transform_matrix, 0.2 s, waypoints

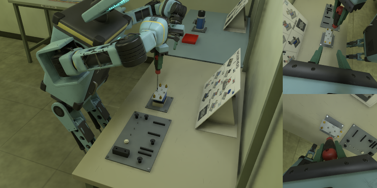R 376 38 237, -1 2 -100, 67 -74 -2, 33. L 388 205 264, 0 -66 -75, -100 0 0, 46. Base. Camera 694 -1068 856, -28 77 -57, 94 35 1
right matrix: 0.741 0.672 -0.006 0.376 0.672 -0.740 0.023 0.038 0.011 -0.021 -1.000 0.237; gripper: 0.033
left matrix: 0.001 -1.000 -0.001 0.388 -0.747 0.000 -0.665 0.205 0.665 0.002 -0.747 0.264; gripper: 0.046
base: 0.000 0.000 0.000

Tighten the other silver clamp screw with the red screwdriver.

right matrix: 0.323 0.946 -0.011 0.376 0.946 -0.322 0.022 0.037 0.017 -0.018 -1.000 0.236; gripper: 0.001
left matrix: 0.003 -1.000 -0.003 0.388 -0.747 0.000 -0.665 0.205 0.665 0.004 -0.747 0.262
